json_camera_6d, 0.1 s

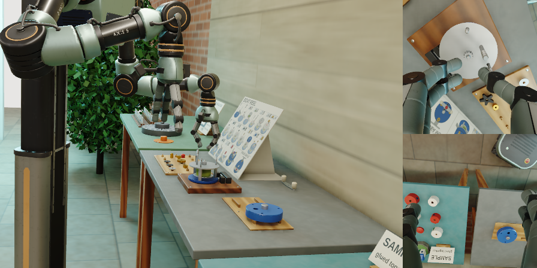R -76 -31 1113, -4 98 17, -36 -18 92, 126, tips 0 -75 146, 12 74 147, -12 74 147. L 14 39 1815, -6 98 18, -93 -12 34, 20, tips 0 20 146, 12 -18 147, -12 -18 147. Base. Camera 519, 7 -98 -18
{"right": {"position": [-0.076, -0.031, 1.113], "rotation": [-0.932, 0.022, -0.363, -0.361, -0.178, 0.915], "gripper": 0.126, "thumb": [0.000, -0.075, 0.146], "index": [0.012, 0.074, 0.147], "middle": [-0.012, 0.074, 0.147]}, "left": {"position": [0.014, 0.039, 1.815], "rotation": [-0.358, 0.141, -0.923, -0.932, -0.122, 0.343], "gripper": 0.020, "thumb": [0.000, 0.020, 0.146], "index": [0.012, -0.018, 0.147], "middle": [-0.012, -0.018, 0.147]}, "base": [0.000, 0.000, 0.000]}

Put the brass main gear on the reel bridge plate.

{"right": {"position": [-0.076, -0.031, 1.113], "rotation": [-0.932, 0.022, -0.363, -0.361, -0.177, 0.916], "gripper": 0.126, "thumb": [0.000, -0.075, 0.146], "index": [0.012, 0.074, 0.147], "middle": [-0.012, 0.074, 0.147]}, "left": {"position": [0.015, 0.031, 1.813], "rotation": [-0.358, 0.139, -0.923, -0.931, -0.125, 0.342], "gripper": 0.021, "thumb": [0.000, 0.020, 0.145], "index": [0.012, -0.018, 0.147], "middle": [-0.012, -0.019, 0.147]}, "base": [0.000, 0.000, 0.001]}
